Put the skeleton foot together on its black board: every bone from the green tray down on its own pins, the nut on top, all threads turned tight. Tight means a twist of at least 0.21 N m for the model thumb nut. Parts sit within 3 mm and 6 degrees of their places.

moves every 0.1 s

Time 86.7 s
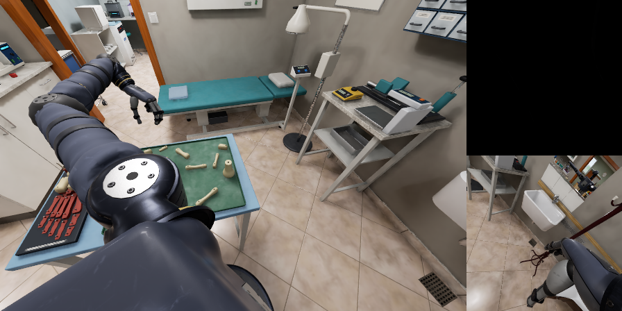C548 R642577188500600500587500550096t515488623i521606624m504606625r487607622l472604602e565518119 L413593379499593464400500502056t515489624i524418626m506418625r490460566l478461559e401551325 E551548

B500500582
R500500500 B500500579
B500500576
B500500571
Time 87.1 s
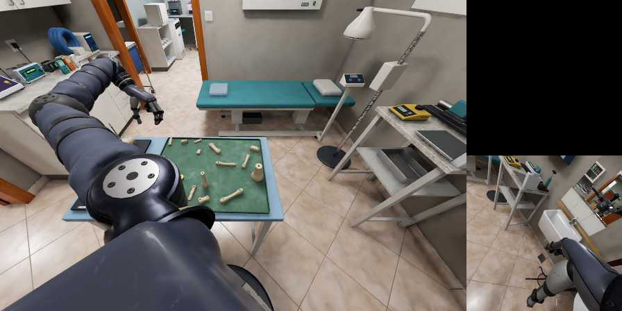C548 R642577188500600500587500550096t515488623i521606624m504606625r487607622l472604602e568518121 L413593379499593464400500502056t515489624i524418626m506418625r490460566l478461559e398551322 E551548

B500500566
R500500499 B500500560
B500500553
L501500500 B500500545
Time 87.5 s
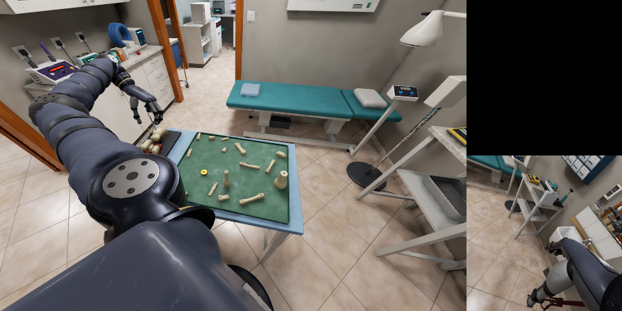C548 R642577188500600500587500550096t515488623i521606624m504606625r487607622l472604602e565518119 L413593379500593464400500502056t515489624i524418626m506418625r490460566l478461559e401551324 E551548

R500500499 B500500536
B500500527
R500500499 L501499500 B500500517
R500500498 L502499501 B500500508
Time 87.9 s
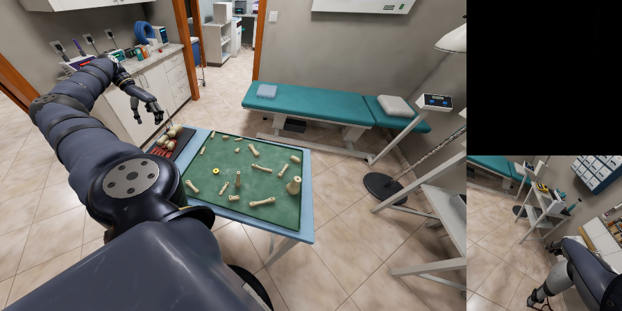C548 R642577187500600500587500550096t515488623i521606624m504606625r487607622l472604602e565518118 L413593379500593464400500502056t515489624i524418626m506418625r490460566l478461559e401551324 E551548

hold
hold
hold
L502501497501504500500t500493500i500506500m500507500
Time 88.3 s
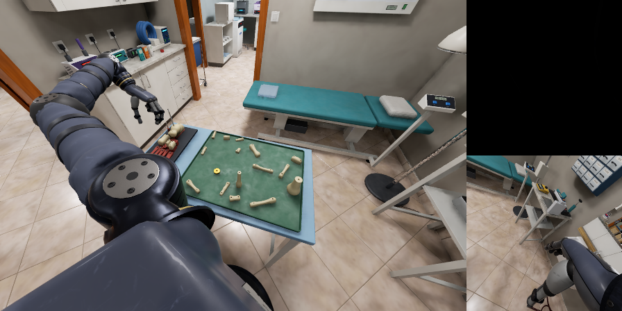C548 R642577187500600500587500550096t515488623i521606624m504606625r487607622l472604602e565518118 L413593380499593464400500502056t515489624i524418626m506418625r490460566l478461559e401551325 E551548

L505502495501507500500t500488500i500512500m500512500
L507503493501510500500t500488500i500512500m500512500
L509506491502512500500t500489500i500509500m500511500
L510508489503514500500t500497500i500507500m500505500
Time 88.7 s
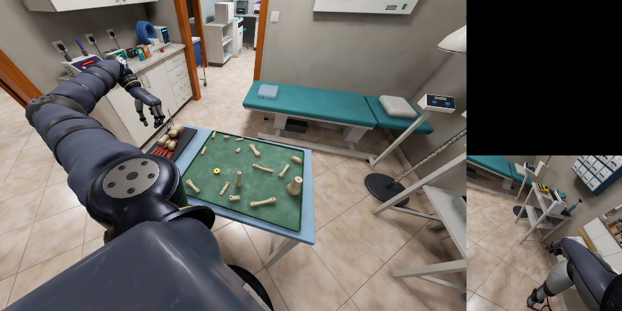C548 R642577187500600500587500550096t515488623i521606624m504606625r487607622l472604602e565518118 L416594377494594466401500516031t515477624i524430626m506431625r490460566l478461559e400551324 E551548

L512510487503517499500t500497500m500503500
L515512485503522498500t500500499m500501500e498493496
L517515483503525498500t501493499i499504499m500504499r500500499l500500499
L517516481503526498500t500499500i500501500m500501500r500499500l501500500
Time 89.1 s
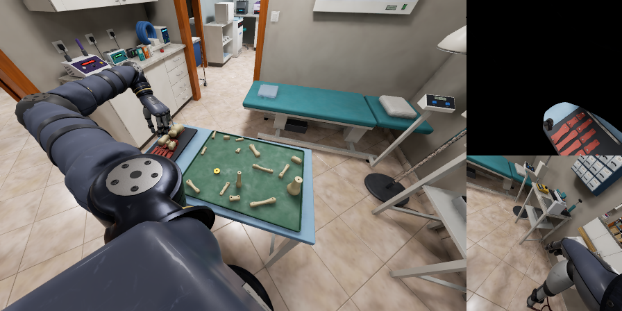C548 R642577187500600500587500550096t515488623i521606624m504606625r487607622l472604602e565518118 L422600371486596474411500545024t515473624i524435626m506434625r490460566l478461559e399549322 E551548

L518515480504526498500t500494499i500503499m500503499r500500499l501500499e498493497
L518515481503526497500t499501500i500498500m500498500r500500501l500500501
R500500500 L517515481502526497500i500498500
L517516481502526496500t500502501m500498501
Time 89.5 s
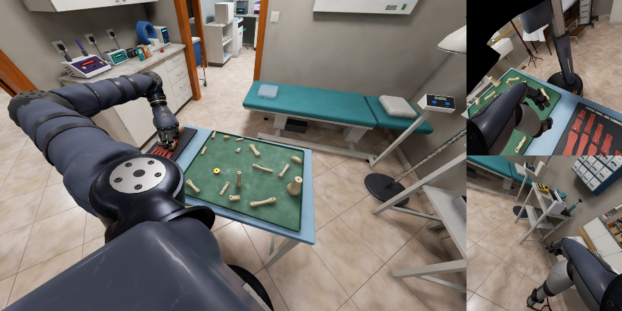C548 R642577187500600500587500550096t515488623i521606624m504606625r487607622l472604602e565518119 L429607363482597485435499576021t515471624i523435625m506435625r490460566l478461560e398547321 E551548

L517516481502526496500
L517516481502526496500
L517515481502526496500
L517515481501526496500
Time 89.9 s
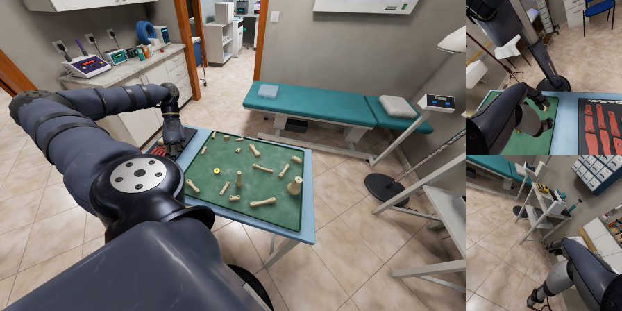C548 R642577187500600500587500550096t515488623i521606624m504606625r487607622l472604602e565518118 L438615354484599496474499597023t515472624i524434625m506434626r490460566l478461560e399547321 E551548

L517516481500526496500
L517516482500527495500
L516515482500526495500
L516515482499526496500
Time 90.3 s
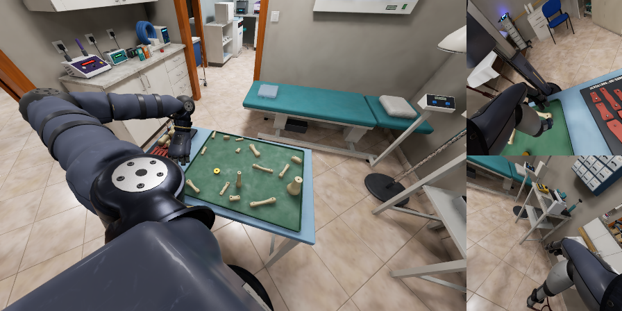C548 R642577187500600500587500550096t515488623i521606624m504606625r487607622l472604602e565518118 L444621348489599502509499600023t515472624i524434625m506434626r490460566l478461560e400548323 E551548

L517516482499526496500
L517516482498526496500
L516515482498526496500
L516515483498525496500
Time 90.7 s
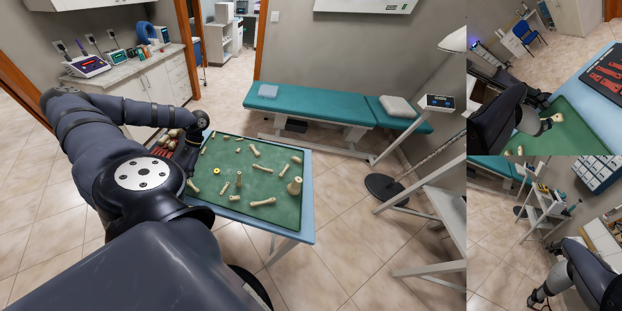C548 R642577187500600500587500550096t515488623i521606624m504606625r487607622l472604602e565518118 L452628339497600502551500586023t515472624i524434625m506434626r490460566l478461560e405549329 E551548

L514515485498523497500
L510517489498517498500
L506518493498510499500
L503512497499504499500
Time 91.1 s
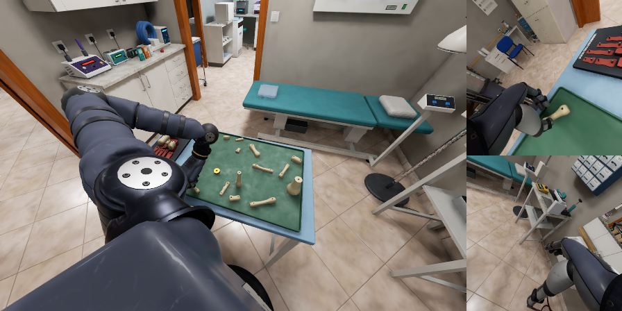C548 R642577187500600500587500550096t515488623i521606624m504606625r487607622l472604602e565518119 L456635335499600500568500574023t515472624i524434625m506434626r490460566l478461560e410551335 E551548

hold
hold
hold
L500508500
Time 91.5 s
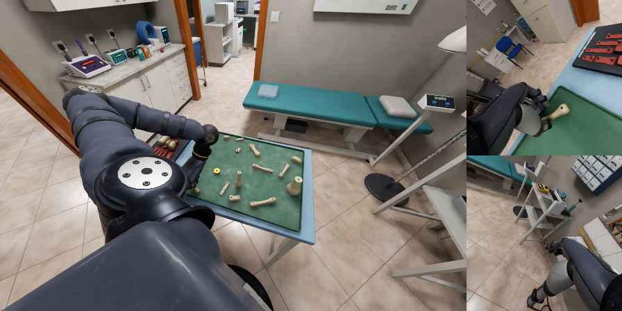C548 R642577187500600500587500550096t515488623i521606624m504606625r487607622l472604602e565518119 L457636335500600500568500573023t515472624i524434625m506434626r490460566l478461560e410552335 E551548

L500517500
L499519500
L499514500
L500508499
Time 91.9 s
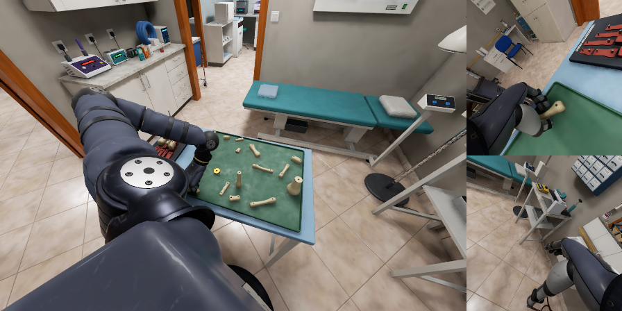C548 R642577187500600500587500550096t515488623i521606624m504606625r487607622l472604602e565518118 L456643334500600500568500573023t515472624i524434625m506434626r490460566l478461560e412553337 E551548

L500502500
hold
hold
Lt500495500i500504500m500505500
Li500505500m500506500
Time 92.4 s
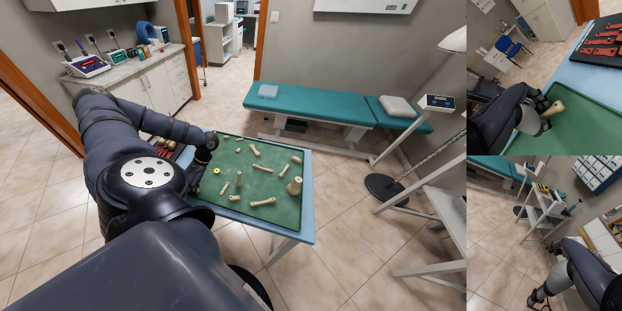C548 R642577187500600500587500550096t515488623i521606624m504606625r487607622l472604602e565518118 L456643335500600500568500573021t515471624i524435625m506435626r490460566l478461560e413553337 E551548

Lt500495500i500505500m500506500
Lt500495500i500505500m500506500
Lt500496500i500505500m500506500
Lt500501500i500506500m500501500
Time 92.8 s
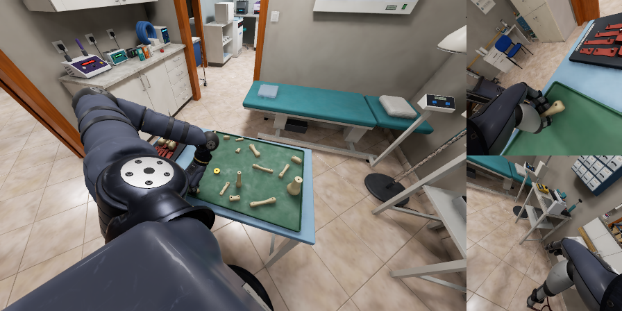C548 R642577187500600500587500550096t515488623i521606624m504606625r487607622l472604602e565518118 L456643335500600500568500573011t515466625i524440626m506441626r490460566l478461560e413553337 E551548

Lt500496498i500502499m500502498l501500499
Lt501491497i499502498m500503497r500500497l501500498
Lt501490497i499500499l501500497
Li499502499r500500497
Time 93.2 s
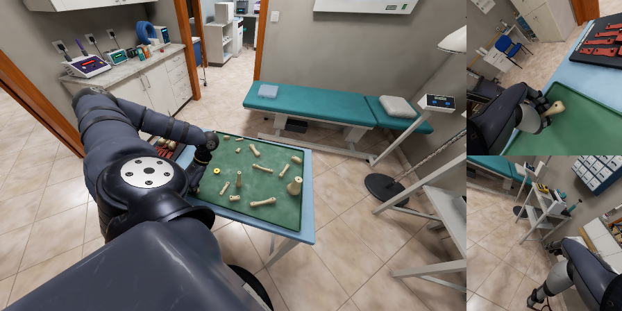C548 R642577187500600500587500550096t515488623i521606624m504606625r487607622l472604602e565518118 L456643335500600500568500573009t515466624i524442625m507442625r490460565l479461559e413553337 E551548

Li500503499m499504499r500500497l500500497
Li500504499r500500497
Lr500500497l500500498
Ll501501500
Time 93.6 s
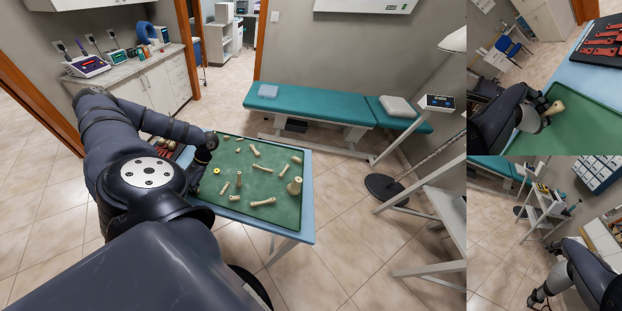C548 R642577187500600500587500550096t515488623i521606624m504606625r487607622l472604602e565518118 L456643335500600500568500573009t515465624i524441625m506442625r490460561l479460555e413553337 E551548

hold
hold
Ll501500501
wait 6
L500494500
L500488500
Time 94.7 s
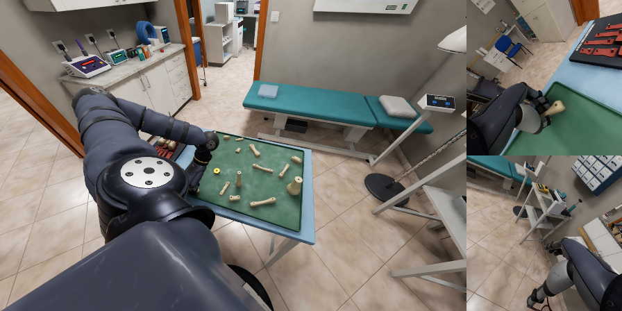C548 R642577187500600500587500550096t515488623i521606624m504606625r487607622l472604602e565518118 L456642335500600500568500573009t515466624i524441625m506442625r490460560l479461556e412553337 E551548

L500486500500499500500
L499487500500496500500
L497490503500491500500
L496493505500485500500e490500492
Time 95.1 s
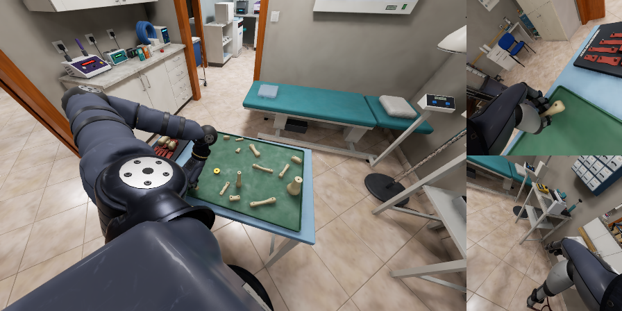C548 R642577187500600500587500550096t515488623i521606624m504606625r487607622l472604602e565518119 L456637335500600500563500577009t515466624i524441625m506442625r490460560l479461556e410551335 E551548

L494495506500478500500
L493495507500474500500
L492495507500473500500
L493495507500473500500
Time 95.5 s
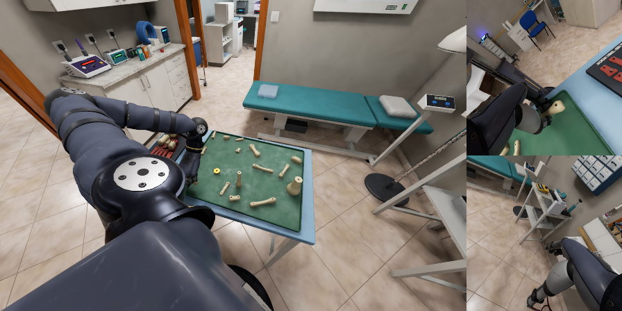C548 R642577187500600500587500550096t515488623i521606624m504606625r487607622l472604602e565518118 L453635338500600500532500595009t515466624i524441625m506442625r490460560l479461556e405550329 E551548

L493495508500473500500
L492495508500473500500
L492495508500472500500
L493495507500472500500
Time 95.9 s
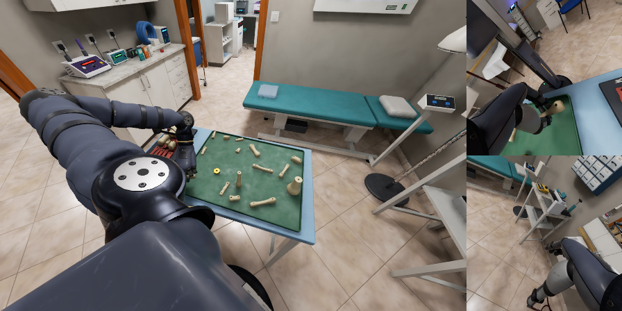C548 R642577187500600500587500550096t515488623i521606624m504606625r487607622l472604602e565518118 L450633341499600500497500600009t515466624i524441625m506442625r490460560l479461556e400547323 E551548

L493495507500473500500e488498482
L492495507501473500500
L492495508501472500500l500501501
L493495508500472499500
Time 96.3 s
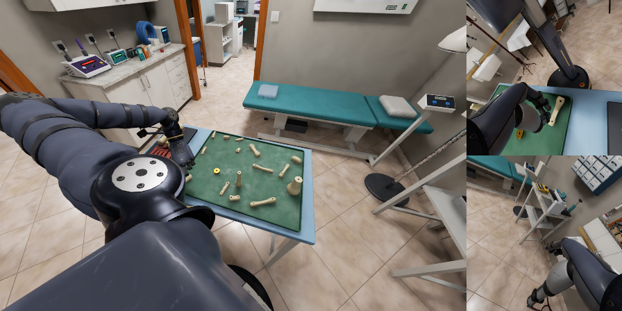C548 R642577187500600500587500550096t515488623i521606624m504606625r487607622l472604602e565518118 L447630344499600500452500588000t516458622i524445624m506446624r490460560l479461556e395546315 E551548

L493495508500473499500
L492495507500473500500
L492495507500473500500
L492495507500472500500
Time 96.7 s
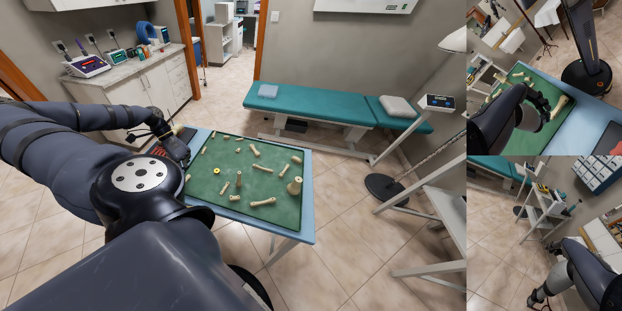C548 R642577187500600500587500550096t515488623i521606624m504606625r487607622l472604602e565518118 L444628348500600500421500561000t516458622i524445624m506446624r490460560l479462556e391544307 E551548

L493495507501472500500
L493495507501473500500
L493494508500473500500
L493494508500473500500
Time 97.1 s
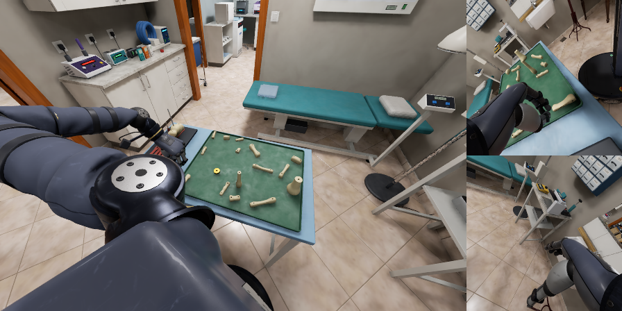C548 R642577187500600500587500550096t515488623i521606624m504606625r487607622l472604602e565518118 L440626351500600500403500524000t516458622i524445624m506446624r490460560l479462556e389542298 E551548

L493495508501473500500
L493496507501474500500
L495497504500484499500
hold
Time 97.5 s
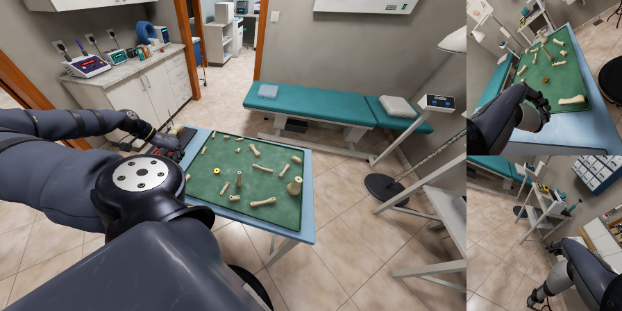C548 R642577187500600500587500550096t515488623i521606624m504606625r487607622l472604602e565518119 L438624354500600500400500491000t516458622i524445624m506446624r490460560l479462556e387539291 E551548

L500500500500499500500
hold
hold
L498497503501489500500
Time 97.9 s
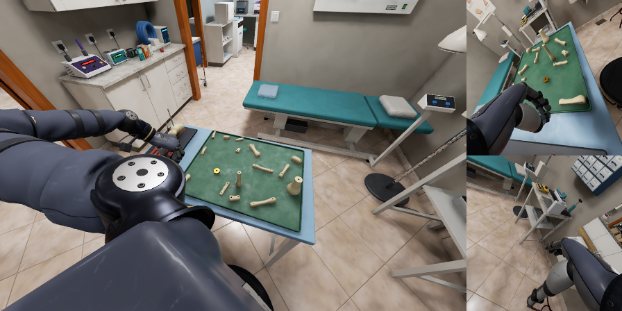C548 R642577187500600500587500550096t515488623i521606624m504606625r487607622l472604602e565518118 L438624354500600500401500489000t516458622i524445624m506446624r490460560l479462556e387539290 E551548

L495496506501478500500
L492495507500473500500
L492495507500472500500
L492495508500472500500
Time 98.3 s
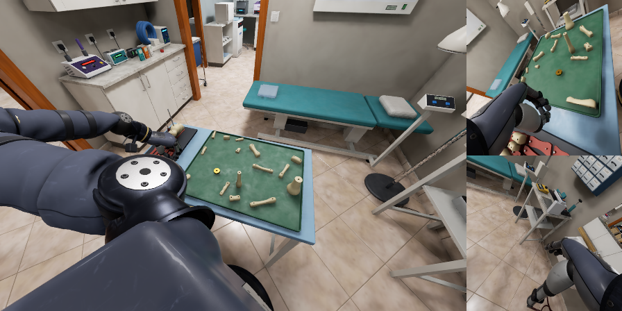C548 R642577187500600500587500550096t515488623i521606624m504606625r487607622l472604602e565518119 L435623356500600500409500458000t516458622i524445624m506446624r490460560l479462556e388533286 E551548

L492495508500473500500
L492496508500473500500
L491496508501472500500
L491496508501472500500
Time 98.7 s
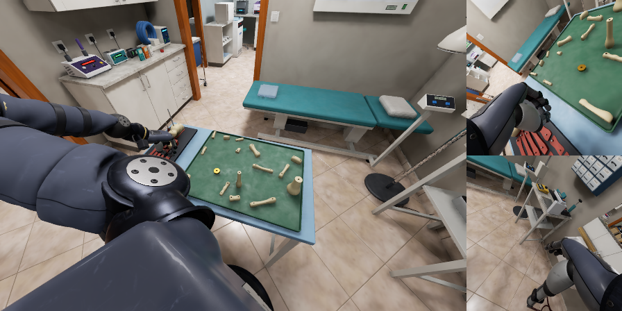C548 R642577187500600500587500550096t515488623i521606624m504606625r487607622l472604602e565518118 L431620360500600500438500422000t516458622i524445624m506446624r490460560l479462556e392520287 E551548

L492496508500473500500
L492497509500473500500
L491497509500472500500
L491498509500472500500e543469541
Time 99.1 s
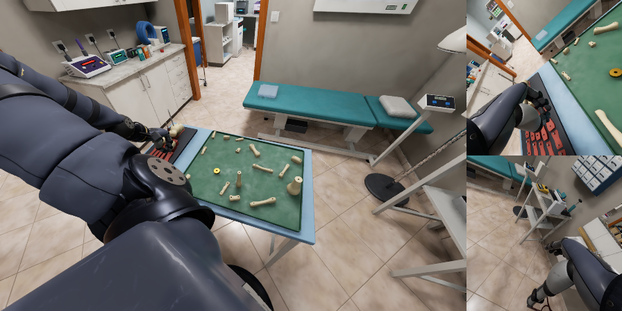C548 R642577187500600500587500550096t515488623i521606624m504606625r487607622l472604602e565518118 L427619364500600500474500403000t516458622i524445624m506446624r490460560l479462556e406504300 E551548

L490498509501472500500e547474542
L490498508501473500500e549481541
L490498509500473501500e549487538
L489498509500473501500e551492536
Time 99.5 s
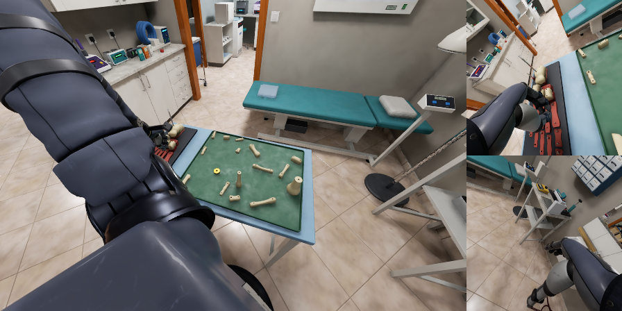C548 R642577187500600500587500550096t515488623i521606624m504606625r487607622l472604602e565518118 L424618367500600501510501400000t516458622i524445624m506446624r490460560l479462556e426495317 E551548

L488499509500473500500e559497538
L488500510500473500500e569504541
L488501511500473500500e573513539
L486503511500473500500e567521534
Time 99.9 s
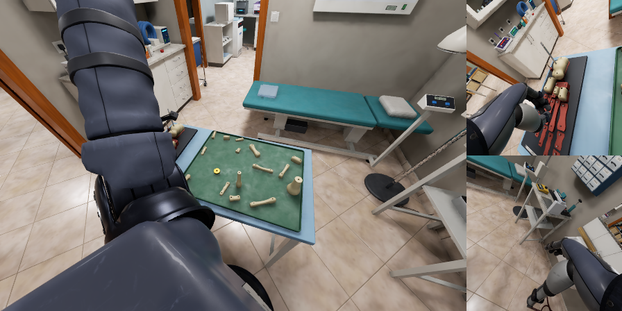C548 R642577187500600500587500550096t515488623i521606624m504606625r487607622l472604602e565518118 L418618372500600501553500415000t516458622i524445624m506446624r490460560l479462557e453497334 E551548

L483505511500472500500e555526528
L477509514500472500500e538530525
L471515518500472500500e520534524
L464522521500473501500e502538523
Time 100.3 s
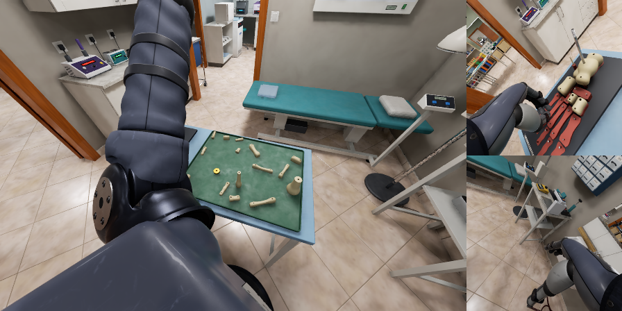C548 R642578187500600500587500550096t515488623i521606624m504606625r487607622l472604602e565518119 L408622378500600500582500443000t516458622i523445624m506446624r490460560l479462557e469510346 E551548

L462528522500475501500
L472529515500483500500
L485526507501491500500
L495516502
